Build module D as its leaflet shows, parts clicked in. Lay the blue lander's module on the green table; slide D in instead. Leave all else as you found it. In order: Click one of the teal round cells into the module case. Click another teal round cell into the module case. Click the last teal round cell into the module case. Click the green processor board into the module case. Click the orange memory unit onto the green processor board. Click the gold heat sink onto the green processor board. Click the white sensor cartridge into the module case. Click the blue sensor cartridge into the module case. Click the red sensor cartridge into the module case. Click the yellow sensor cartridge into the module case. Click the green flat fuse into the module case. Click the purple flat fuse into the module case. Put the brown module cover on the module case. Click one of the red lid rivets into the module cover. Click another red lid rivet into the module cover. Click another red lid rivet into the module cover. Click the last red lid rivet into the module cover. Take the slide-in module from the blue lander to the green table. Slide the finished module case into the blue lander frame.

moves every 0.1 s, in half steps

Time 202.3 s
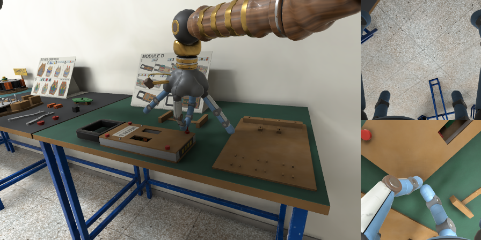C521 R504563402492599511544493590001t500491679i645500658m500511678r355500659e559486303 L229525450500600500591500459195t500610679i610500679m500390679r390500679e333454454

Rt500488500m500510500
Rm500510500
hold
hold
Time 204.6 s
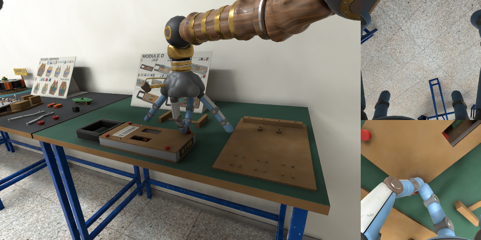C521 R503567402500600500543500590000t500493678i642500661m500506678r359500662e558486314 L229525450500600500591500459195t500610679i610500679m500390679r390500679e333454454

Ri492500506m500489494r508500506
Ri492500506r508500505
Ri492500506r508500505
Ri492500505r508500505
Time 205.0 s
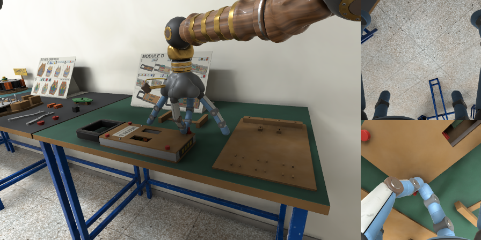C521 R503567402500600500543500590000t500493678i632500669m500507678r369500668e558486314 L229525450500600500591500459195t500610679i610500679m500390679r390500679e333454454

Ri496500503r508500505
R500510496r508500504
R500514496i498500501r508500504
Rt500506497i501500499m500491495r507500504
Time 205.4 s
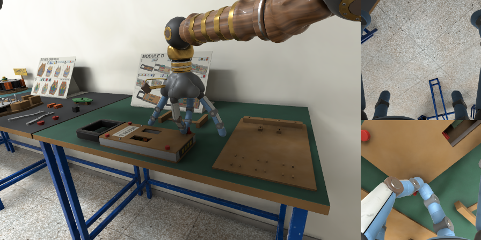C521 R503567402500600500543500590000t500493678i628500672m500507678r379500674e558486313 L229525450500600500591500459195t500610679i610500679m500390679r390500679e333454454

Rt500505498i504500497m500493496r500500501
Ri509500494r495500498
Ri510500493r493500496
Rt500505497m500491495
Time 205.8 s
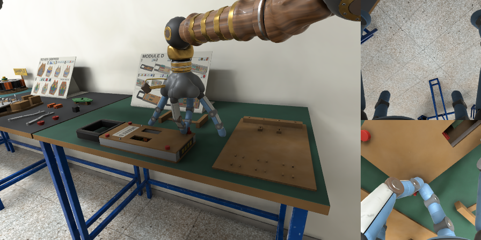C521 R503567402500600500543500590000t500493679i628500672m500507679r378500674e558486313 L229525450500600500591500459195t500610679i610500679m500390679r390500679e333454454

R501508498t500506496i505500496m500490494r499500499
R501500498t500507496i503500498m500489494r503500502
R501490498i502500499m500488493r505500503
R499480497t500508495i501500499r506500503
